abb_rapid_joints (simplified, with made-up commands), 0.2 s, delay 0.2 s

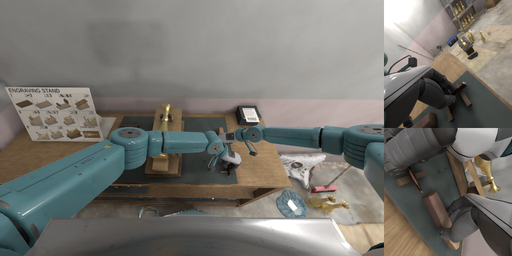R joints 69 42 -109 83 101 -10 -74, 499 -168 32, 47 -1 -89, 2 100 0, 29, tips 15 25 124, 23 69 125, 6 69 125. L joints 61 -8 -102 62 79 -35 -24, 349 -179 31, 0 0 -100, 3 100 0, 4, tips 15 -37 124, 24 -56 126, 5 -56 125. Torso joints 413. Base. Head 0 52. Camera 112 0 642, 61 0 -79, 0 -100 0
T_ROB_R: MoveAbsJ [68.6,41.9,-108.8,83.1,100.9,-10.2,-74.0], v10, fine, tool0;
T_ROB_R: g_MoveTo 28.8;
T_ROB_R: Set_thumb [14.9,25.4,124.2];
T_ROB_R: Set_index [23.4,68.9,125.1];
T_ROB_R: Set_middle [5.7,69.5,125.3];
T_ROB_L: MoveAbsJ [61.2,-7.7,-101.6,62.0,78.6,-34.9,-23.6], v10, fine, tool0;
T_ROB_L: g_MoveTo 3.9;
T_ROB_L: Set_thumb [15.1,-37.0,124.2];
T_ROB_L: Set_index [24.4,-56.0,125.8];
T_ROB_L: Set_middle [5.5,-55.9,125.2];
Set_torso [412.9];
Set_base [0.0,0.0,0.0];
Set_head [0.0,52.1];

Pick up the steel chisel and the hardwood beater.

T_ROB_R: MoveAbsJ [68.4,41.8,-108.7,82.9,101.0,-10.2,-74.2], v10, fine, tool0;
T_ROB_R: g_MoveTo 13.8;
T_ROB_R: Set_thumb [16.9,57.4,112.2];
T_ROB_R: Set_index [21.6,52.0,120.1];
T_ROB_R: Set_middle [5.5,52.7,118.7];
T_ROB_L: MoveAbsJ [61.4,-5.9,-98.8,65.9,75.5,-37.6,-20.9], v80, fine, tool0;
T_ROB_L: g_MoveTo 0.0;
T_ROB_L: Set_thumb [17.2,-56.1,117.1];
T_ROB_L: Set_index [22.0,-45.7,122.0];
T_ROB_L: Set_middle [5.2,-46.9,120.7];
Set_torso [413.9];
